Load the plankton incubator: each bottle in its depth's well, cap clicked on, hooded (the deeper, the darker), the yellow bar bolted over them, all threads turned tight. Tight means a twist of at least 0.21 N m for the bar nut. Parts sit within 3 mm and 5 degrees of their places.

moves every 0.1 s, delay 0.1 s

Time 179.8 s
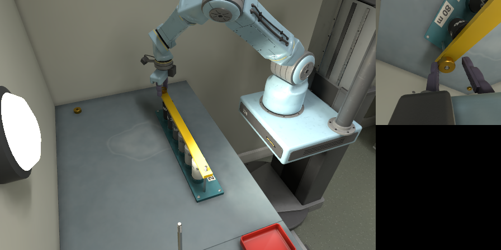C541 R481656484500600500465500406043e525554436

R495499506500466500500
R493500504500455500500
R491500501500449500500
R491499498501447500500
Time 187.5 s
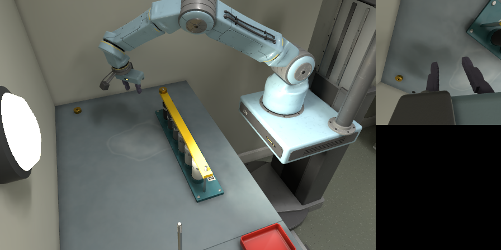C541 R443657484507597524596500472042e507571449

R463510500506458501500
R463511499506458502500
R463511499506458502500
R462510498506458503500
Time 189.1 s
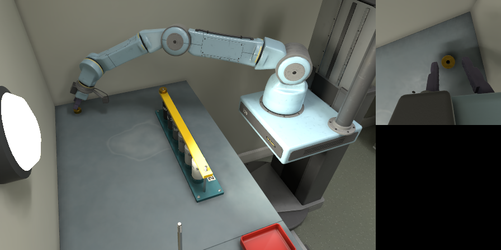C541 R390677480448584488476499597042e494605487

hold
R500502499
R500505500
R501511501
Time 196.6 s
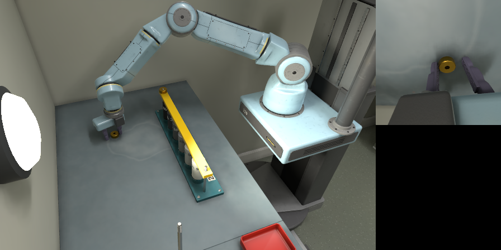C541 R439684450500600500419500441042e498587483

R500500501500500500500
hold
R500500500500500500492
hold
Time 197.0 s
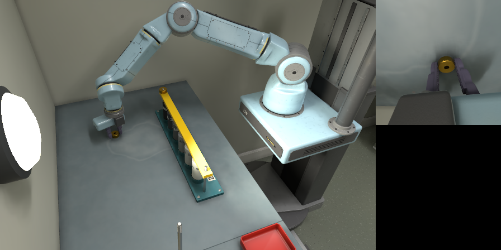C541 R439684450500600500419500441029e498587483

R501498499
R506488494500496500500e503492502
R514478488500490500504
R526474479500482500500
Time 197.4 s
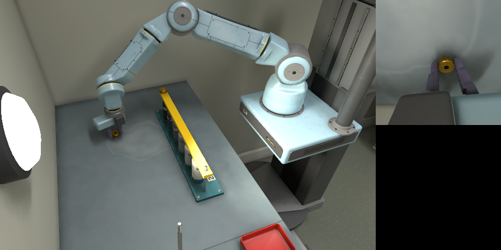C541 R440681448500600500422500437028e500583484

R534477470500477500500
R539479466501473500500
R540480466501472499500
R540480466500473499500
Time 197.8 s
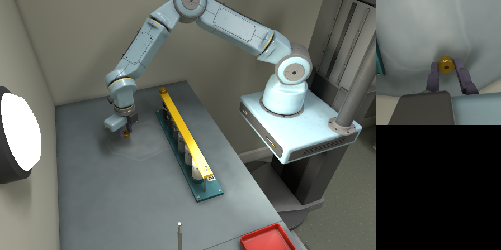C541 R455671436499600500449500414029e505570480

R540481465500472499500
R539482466500472500500e510483490
R540481465500472500500
R540481466500473499500
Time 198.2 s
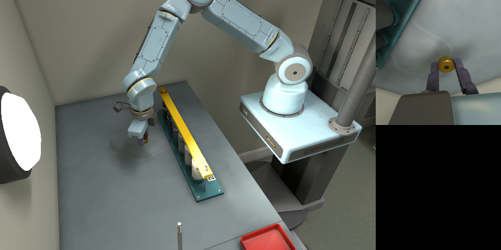C541 R472663421499600500489500401029e510562475

R540481466500473499500
R540481465500472500500
R540481465500472500500
R539482466500473500500
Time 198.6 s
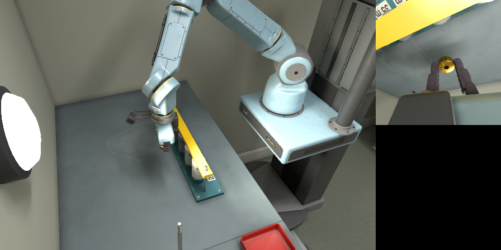C541 R490654406499600500530500405029e515555467

R539482466500473499500
R540482466500472499500e507495481
R538486468500473500500e506497481
R529494475500480500500e503501482
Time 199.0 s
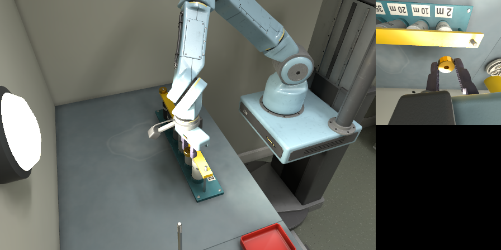C541 R507647392500600500566500425029e519552459

R519502483500488500500e499504486
R507504493500494500500e498504493
R502502498
hold
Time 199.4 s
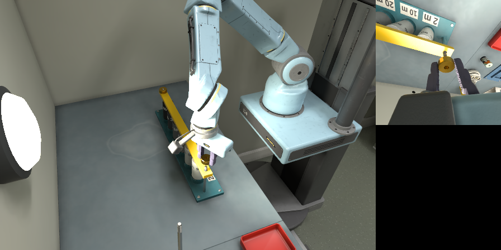C541 R514647386500600500578500438029e519553456

hold
R500504501500501499490
R500507501
R501509501500500499500
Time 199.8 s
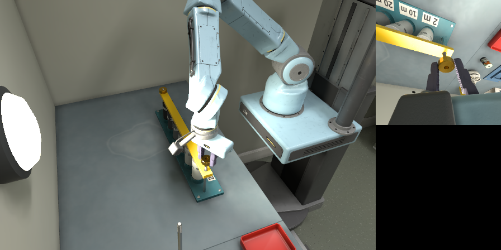C541 R514648386501600500578500437028e518554455

R501508500
R500508500
R500508500499500500500
R500507500
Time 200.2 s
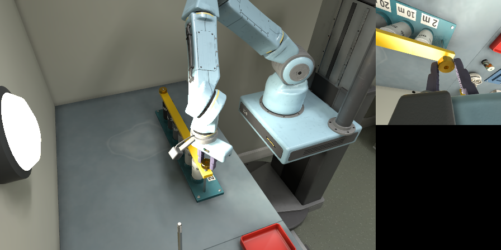C541 R514652386501600499578499437028e517556455

R500507501
R501508501
R502507501501504499500
R504504503501523499500e517484486
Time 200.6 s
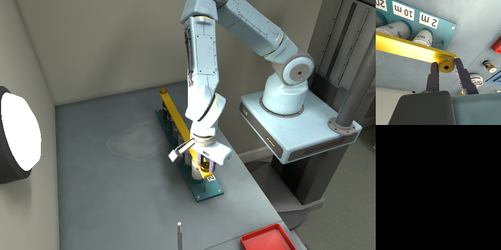C541 R514654386501600499576499435028e516557454

R507503504500544499500e538468473
R508503504500553500500e539470472
R508502503500553500500e528482480
R508502501500554500500
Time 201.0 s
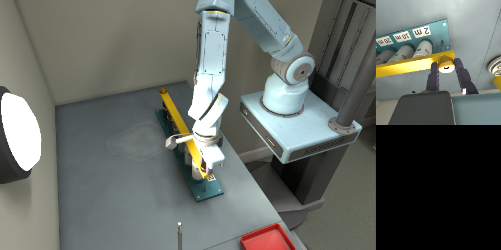C541 R516655387500600499516499401028e530546444

R508502500500554499500
R508502498500555499500
R507502497500556500500
R507502495500558500500
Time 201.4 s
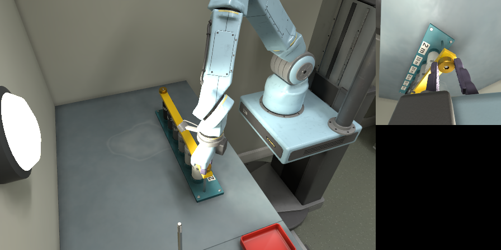C541 R519655386499600499439499421028e538542438

R506502494500559500500
R504502493500561500500
R503501493499562500500
R501501493499560500500
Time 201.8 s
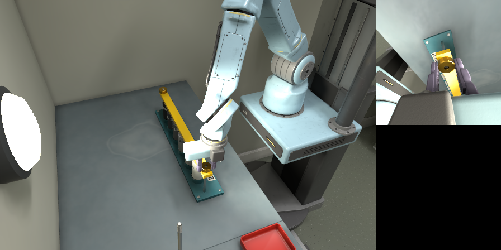C541 R520655383499600500400499497028e545541430

R499501493500561499500
R498501494500560499500
R497501495500561499500
R496501496500560499500
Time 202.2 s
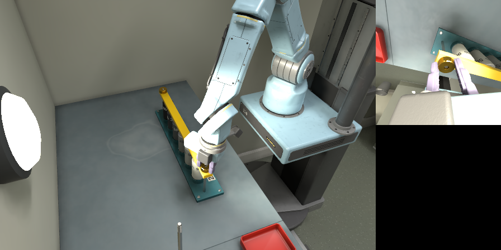C541 R518655380499600501435499576028e551542423

R495501498500561499500
R494501499500561499500
R494501501500561499500
R495501502500561500500
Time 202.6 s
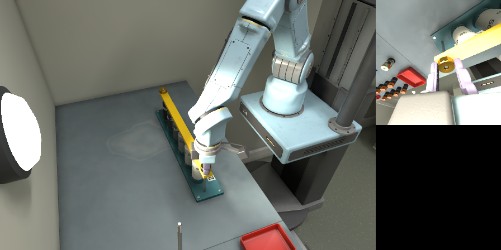C541 R515655380500600502519498598028e556543417

R495501504500561500500
R497501505499560499500
R498501507499562499500
R499501507500561499500
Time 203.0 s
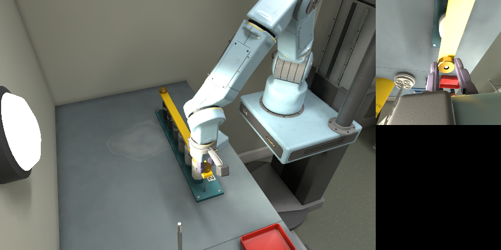C541 R513655382501600500589499546028e561545412

R501501508500561499500
R503501508500561499500
R505501508500561499500
R506501507500560499500
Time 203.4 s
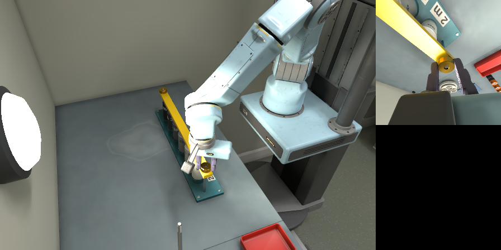C541 R513655385501600499592499460028e569547405

R508501505500561498500
R508501504500552498500
R506501502500529499500
hold
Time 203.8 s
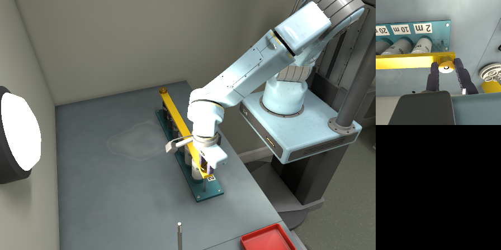C541 R515655387500600499545499411028e576551399

hold
R503501500500500499515
hold
hold
